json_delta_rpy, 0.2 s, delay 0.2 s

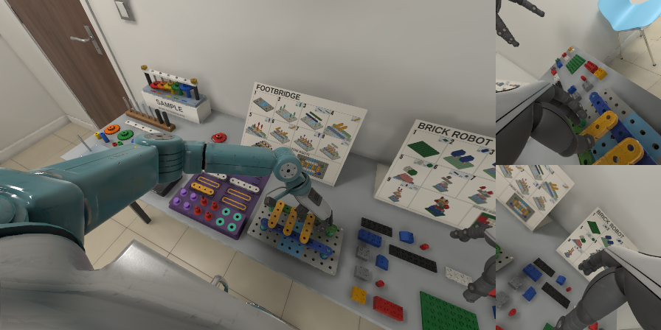R 383 -294 253, 0 0 -100, 100 0 0, 96, tips 15 -12 123, 21 106 124, 4 106 125. L 414 -21 106, 0 -3 -100, 2 100 -3, 27, tips 15 -26 124, 24 -67 125, 7 -68 125. Base. Camera 110 33 670, 58 28 -77, 43 -90 0

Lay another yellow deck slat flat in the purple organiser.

{"left": {"position": {"x": -0.1, "y": 0.0, "z": -10.3}, "grip": 0.32}}
